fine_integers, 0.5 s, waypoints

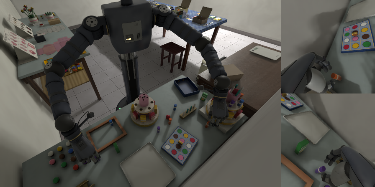R 638 -404 77, 0 0 -100, 93 38 0, 27, tips 15 26 124, 23 67 125, 6 68 125, -10 40 66, -21 39 59. L 694 247 79, -1 0 -100, -89 46 0, 27, tips 15 -26 124, 23 -68 125, 6 -68 125, -10 -40 66, -21 -39 59. Base. Camera 936 -235 740, -66 21 -73, 35 94 -5
63840,-40395,7709,-17549,-26056,11,2670,1485,2590,12416,2338,6748,12534,635,6773,12486,-971,4003,6586,-2141,3900,5927,69376,24655,7939,16251,-26839,-51,2688,1521,-2589,12420,2336,-6754,12498,622,-6798,12514,-978,-4005,6587,-2131,-3924,5937,0,0,0

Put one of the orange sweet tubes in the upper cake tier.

63840,-40395,5509,-17602,-26050,4,1607,1490,3178,12417,2340,6071,12541,635,6238,12491,-977,4020,6568,-2123,3893,5865,69322,24697,7958,16250,-26838,-53,2764,1520,-2533,12463,2312,-6801,12548,625,-6761,12562,-983,-4003,6596,-2081,-3956,5847,1,0,-6
